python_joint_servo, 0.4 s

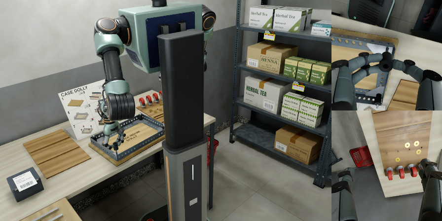R joints 20 10 89 10 -109 -90, 514 -300 221, 0 0 -100, 0 100 0, 126, tips 0 -75 146, 12 74 147, -12 74 147. L joints -53 12 126 9 -72 -63, 132 263 99, 1 -3 -100, -34 94 -3, 15, tips 0 17 129, 12 -15 131, -12 -15 131. Torso joints 917. Base. Camera -1035 595 895, 78 -42 -46, -50 -86 -6
right.servo_j([0.348, 0.178, 1.558, 0.177, -1.907, -1.573])
right.gripper.move(0.126)
right.move_thumb(0.000, -0.075, 0.146)
right.move_index(0.012, 0.074, 0.147)
right.move_middle(-0.012, 0.074, 0.147)
left.servo_j([-0.924, 0.209, 2.206, 0.164, -1.261, -1.100])
left.gripper.move(0.015)
left.move_thumb(0.000, 0.017, 0.129)
left.move_index(0.012, -0.015, 0.131)
left.move_middle(-0.012, -0.015, 0.131)
torso.move(0.917)
base.move(0.000, 0.000, 0.000)

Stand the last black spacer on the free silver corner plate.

left.servo_j([-0.911, 0.207, 2.177, 0.165, -1.245, -1.107])
left.gripper.move(0.000)
left.move_thumb(0.000, 0.014, 0.128)
left.move_index(0.012, -0.013, 0.130)
left.move_middle(-0.012, -0.013, 0.130)
